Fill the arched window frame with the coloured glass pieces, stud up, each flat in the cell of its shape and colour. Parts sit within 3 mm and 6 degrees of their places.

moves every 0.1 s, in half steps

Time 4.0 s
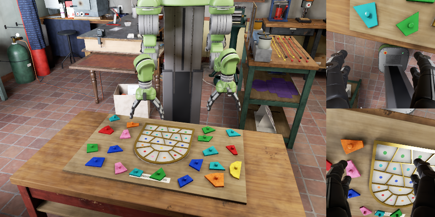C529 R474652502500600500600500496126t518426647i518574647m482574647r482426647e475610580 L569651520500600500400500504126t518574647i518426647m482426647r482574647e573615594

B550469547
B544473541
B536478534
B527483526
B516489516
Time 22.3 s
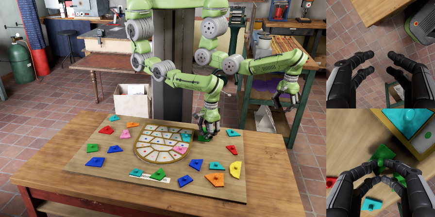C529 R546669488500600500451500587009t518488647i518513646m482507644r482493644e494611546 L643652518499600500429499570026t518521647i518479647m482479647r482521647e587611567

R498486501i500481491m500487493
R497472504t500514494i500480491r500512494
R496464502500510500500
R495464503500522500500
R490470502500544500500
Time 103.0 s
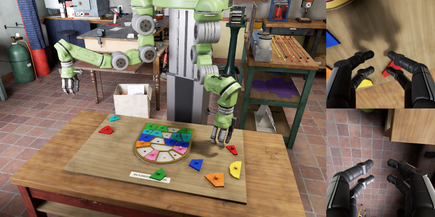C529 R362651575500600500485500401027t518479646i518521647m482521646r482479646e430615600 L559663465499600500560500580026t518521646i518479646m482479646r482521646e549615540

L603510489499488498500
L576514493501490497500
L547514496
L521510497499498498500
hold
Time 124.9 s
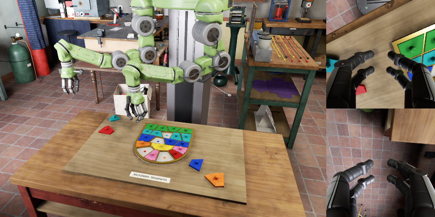C529 R361651576500600500485500401027t518479646i518521647m482521646r482479646e430614600 L456663519501600500577499436026t518521646i518479647m482479646r482521646e528613549

L387498542
L387498542
L393504541500498504500
L402508537
L429512527
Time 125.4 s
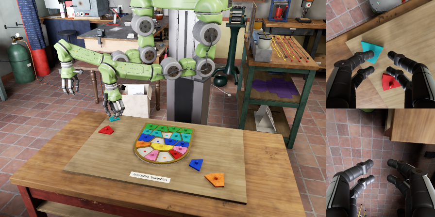C529 R361652576500600500485500401027t518479646i518521647m482521646r482479646e430614600 L427664530501600500578499437026t518521646i518479647m482479646r482521646e504609547

L459514517
L486510507
L498502501
hold
hold
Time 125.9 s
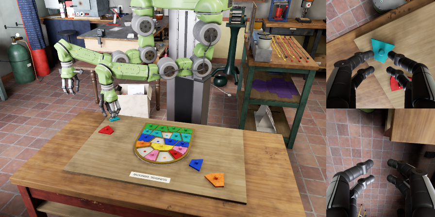C529 R362651576500600500485500401027t518479646i518521647m482521646r482479646e430614600 L424666531500600500578500437026t518521646i518479647m482479646r482521646e499608547

L503508496500500500500t500498500i500503500m500502500r500498500
L505516496t500495500i500505500m500504500r500496500
L504516498i500505500
L504512500t500495500i500505500m500504500r500496500
Lt500495500i500505500m500504500r500496500
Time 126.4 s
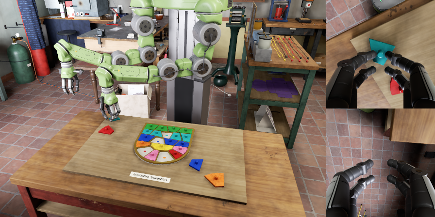C529 R361651576500600500485500401027t518479646i518521647m482521646r482479646e430614600 L424670531500600500578500437014t518515646i518485647m482484646r482516646e500610547

Lt500495500i500505500m500504500r500496500
Lt500496500i500505500m500504500r500496500
Lt500501500i500500499m500504501r500496501
Lt500497499i500504498m500502499r500498499
L503498501t500492496i500512495m500509496r500492496
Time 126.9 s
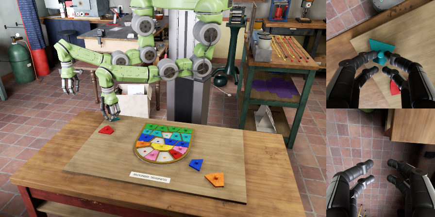C529 R361651576500600500485500401027t518479646i518521647m482521646r482479646e430614600 L424670531500600500578500437010t518513647i518486647m482489646r482511646e500610547

L503484501t500487494i500519492m500515492r500485492
L504472500t500486494i500521491m500515493r500485493
L514464493500496500500t500486494
L532464483500490500500
L560472468500484500500
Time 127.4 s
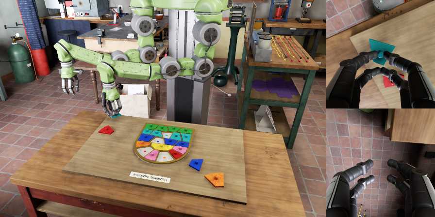C529 R361652576500600500485500401027t518479646i518521647m482521646r482479646e430614600 L428662528500600500581500441008t518511646i518488646m482494643r482506643e502607547

L586482453500476500500
L602492444500472500500e572518493
L609498440502470499500
L609500440501468497500
L607498441499468498500
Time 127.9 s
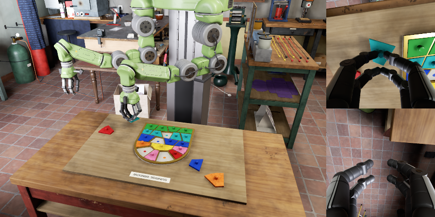C529 R362651575500600500485500401027t518479646i518521647m482521646r482479646e430614600 L456660512499600500594501465008t518511646i518488646m482494643r482506643e522610546

L609500440499470498500
L609500440499470498500
L609500440499468498500
L610502442501468497500
L606510444501470497500
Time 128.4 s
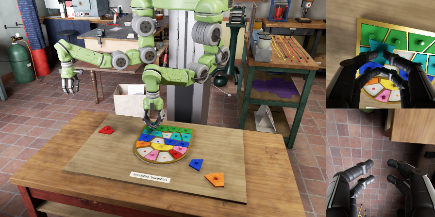C529 R361651576500600500485500401027t518479646i518521647m482521646r482479646e430614600 L484661496499600501600501493008t518511646i518488646m482494643r482506643e537615548

L597516448499474498500
L572518464499480498500
L545518479499488498500
L522512490499494498500
hold
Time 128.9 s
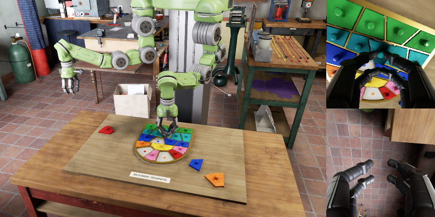C529 R361651576500600500485500401027t518479646i518521647m482521646r482479646e430614600 L498665488500600500600500506008t518511646i518488646m482494643r482506643e542617550

hold
hold
L501502502
L502506499
Re500498500 L502510499e499518498
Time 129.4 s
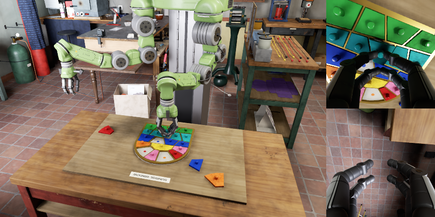C529 R361651576500600500485500401027t518479646i518521647m482521646r482479646e430614600 L497666488500600500600500506008t518511646i518488646m482494643r482506643e542618549

L503514501
L501512502
L501508502
L503504501
hold
hold
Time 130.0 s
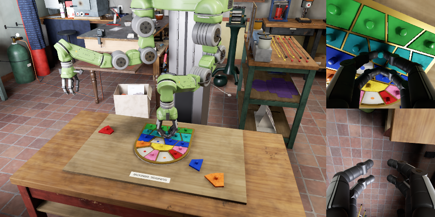C529 R361651576500600500485500401027t518479646i518521647m482521646r482479646e430614600 L497668488500600500600500506008t518511646i518488646m482494643r482506643e542621549

Lt500490496i500515494m500508496r500492496
L503498501t500496499i500505498m500503499r500497499
Lt500501500i500499500m500499500r500501500
Li500499500m500499500r500501500
Lt500502500i500499500m500498500r500502500
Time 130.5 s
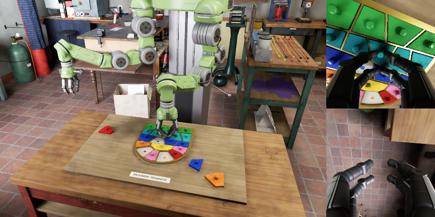C529 R361651576500600500485500401027t518479646i518521647m482521646r482479646e430614600 L497668488500600500600500506012t518513647i518486647m482493644r482507644e542621549

L503496501t500502500i500498500m500498500r500502500
L503484501t500505500i500494500m500493501r500506501
L499474503t500506500i500494500m500490502r500510502
L488474503500498500500m500490502r500510502
L474480506500492500500t500503500
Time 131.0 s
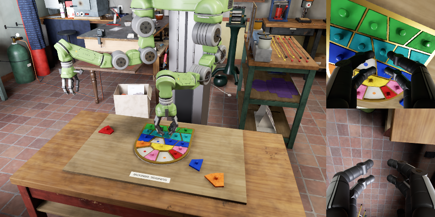C529 R361651576500600500485500401027t518479646i518521647m482521646r482479646e430614600 L495663489500600500600500508024t518520647i518480647m482482646r482517646e541618549

L447490509500484500500m500496501r500504501
L421496515500476500500
L405498518500472500500r500502501
L398498519499472503500
L399498521499470503500m500499500
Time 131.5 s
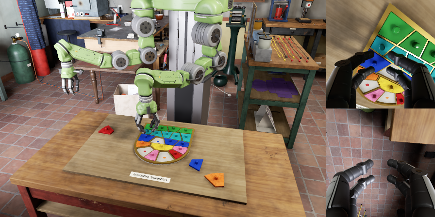C529 R361651575500600500485500401027t518479646i518521647m482521646r482479646e430614600 L472663493501600500595499531026t518521647i518479647m482480646r482521647e531614543

L401498520499470503500
L399498521499470503500
L399498521501470502500
L399498521501470502500
L398500519499472503500
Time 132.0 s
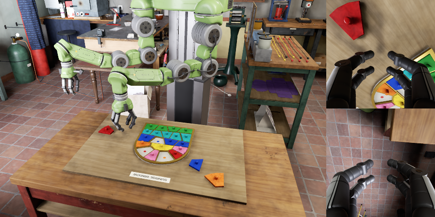C529 R361651576500600500485500401027t518479646i518521647m482521646r482479646e430614600 L444663499502600500583498556026t518521647i518479647m482479646r482521647e512608537

L401504520499472503500
L412508519499474503500
L436512514500480504500
L464514508500488504500
L486510502
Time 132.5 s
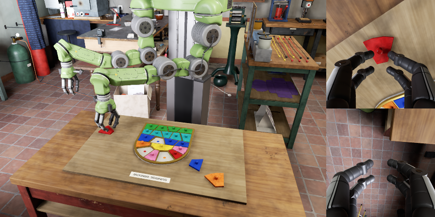C529 R361652576500600500485500401027t518479646i518521647m482521646r482479646e430614600 L425666503501600501571499570026t518521647i518479647m482479646r482521647e496603534

hold
hold
hold
L504508498t500497500i500504500m500502500r500497500
L504516498t500495500i500506500m500505500r500494500e499514498
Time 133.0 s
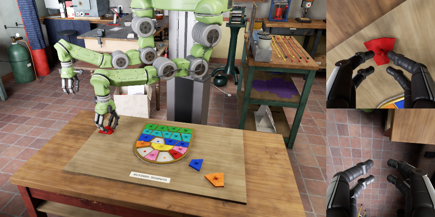C529 R361651576500600500485500401027t518479646i518521647m482521646r482479646e430614600 L425667503500600500571500570022t518519647i518481647m482480646r482520647e496603534

L504516500t500495500
L504510500t500495500i500506500m500505500r500494500
Lt500495500i500506500m500505500r500494500
Lt500495500m500505500r500495500
L503500501t500499499i500501499m500505500
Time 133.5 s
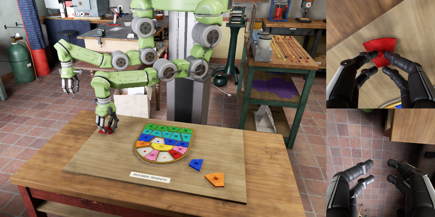C529 R361651576500600500485500401027t518479646i518521647m482521646r482479646e430614600 L425669502500600500571500570010t518513647i518487648m482488647r482511647e496605534

Lt500496498i500507497m500504498r500495498
Lt500491496i500515494m500510495r500489494
L503496501t500486494i500521491m500516492r500483491
L503484501t500485493i500521490r500485492
L506472499500498500500
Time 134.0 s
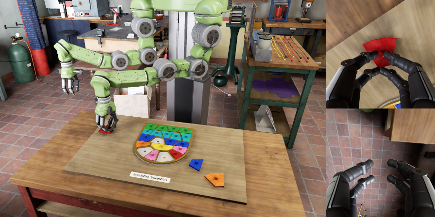C529 R361651575500600500485500401027t518479646i518521647m482521646r482479646e430614600 L425668502500600500571500570008t518513646i518489647m482494644r482505644e496605534

Re497498499 L514464493500492500500r500487494e505496497
L527464483500486500500t500486494
L552470465500470500500
L576482449500456500500
L589492441500450500500
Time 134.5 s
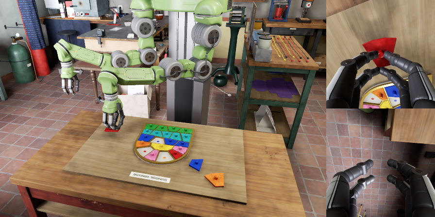C529 R361651576500600500485500401027t518479646i518521647m482521646r482479646e430614600 L438661493500600500550500587008t518512646i518489646m482493644r482504644e503604533

L591496440500446500500
L590498438499446498500
L590500438499446498500
L588500439499446498500
L587500440500446500500
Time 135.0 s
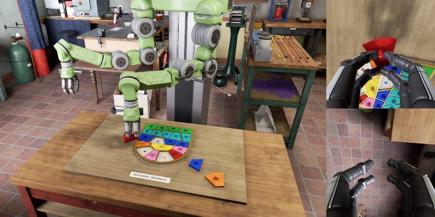C529 R361651576500600500485500401027t518479646i518521647m482521646r482479646e430614600 L462661476500600500501500600007t518512646i518489646m482493644r482504644e517604530

L583506441500448500500
L578512446499452498500
L556516460499464498500
L534516478500478500500
L516510492
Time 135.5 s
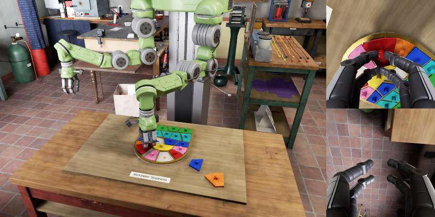C529 R361651575500600500485500401027t518479646i518521647m482521646r482479646e430614600 L477664465500600500467499595007t518512646i518489647m482493644r482504644e524604526

hold
L501498502
hold
hold
L502502499500502500500
L504506498500506500500
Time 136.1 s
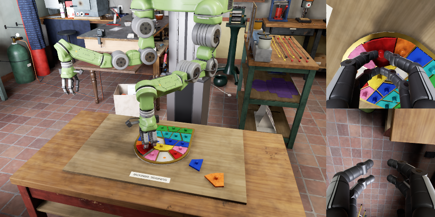C529 R361651576500600500485500401027t518479646i518521647m482521646r482479646e430614600 L477665465500600500468500595007t518512646i518489646m482493644r482504644e524605526

Re499498498 L503510501e498518496
L503514501
L503512501
L503506501
hold
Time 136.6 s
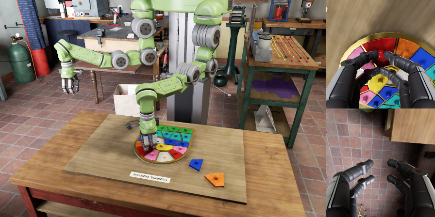C529 R361651575500600500485500401027t518479646i518521647m482521646r482479646e430613600 L477668464500600500470500595007t518512646i518489646m482493644r482504644e524608526

L503500501
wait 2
Lt500489495i500515493m500509495r500490495
L501496502t500496499i500505498m500503499r500497499
Lt500501500i500499500m500499500r500501500
Lt500501500i500499500m500499500
Lt500502500i500499500m500498500r500502500
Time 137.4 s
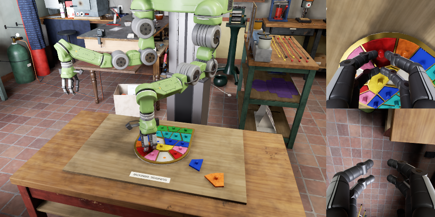C529 R361651576500600500485500401027t518479646i518521647m482521646r482479646e430614600 L477668465500600500470500595011t518514647i518487647m482492644r482506644e524608526

L503496501t500502500i500498500m500498500r500502500
L503484501t500505499i500494499m500494500r500508500
L504474500t500506500i500493500m500491502r500511502
L515474495500498500500t500504500i500494500m500491502r500511502
L531482486500494500500
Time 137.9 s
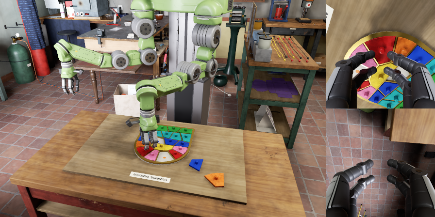C529 R361651576500600500485500401027t518479646i518521647m482521646r482479646e430614600 L478664464500600500470500595024t518520647i518481647m482483646r482516646e524606526

L557492471500486500500m500496501r500504501
L581496456500480500500
L597500448500476500500r500502500
L602500445500474500500
L602498444500474500500r500501500
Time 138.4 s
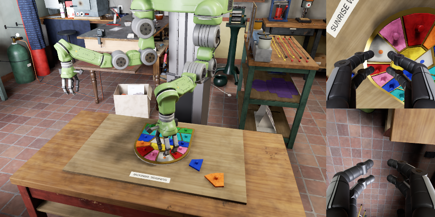C529 R361651575500600500485500401027t518479646i518521647m482521646r482479646e430614600 L499663452499600500452499588026t518521647i518479647m482480647r482520646e531605522

L600498444499474498500
L599500447499474498500
L598500445499476498500
L600498444499476498500
L600498444497474499500
